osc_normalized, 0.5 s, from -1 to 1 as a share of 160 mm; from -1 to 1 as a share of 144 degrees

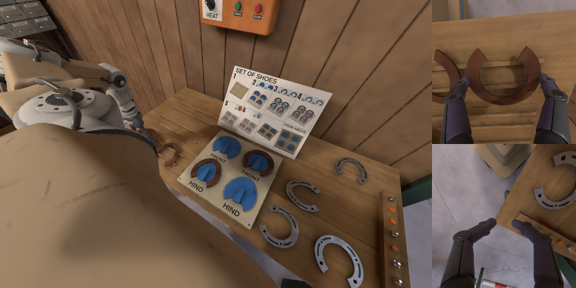R 310 -312 98, 0 0 -100, 73 68 0, 27, tips 0 -22 146, 0 21 146. L 125 672 33, 0 0 -100, -25 97 0, 124, tips 0 70 147, 0 -71 148. Base. Head 49 51. Camera 67 60 599, 41 48 -78, 76 -65 0

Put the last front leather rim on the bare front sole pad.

[0.002, 0.000, -0.001, 0.000, 0.000, 0.000, 0.58, 0.000, 0.000, 0.000, 0.000, 0.000, 0.000, 0.362, -0.397, 0.272, 0.001, -0.001, 0.004, -0.73, 0.000, 0.000, 0.000, 0.000, 0.000, 0.000, 0.000, 0.000, 0.000, 0.000, 0.000]
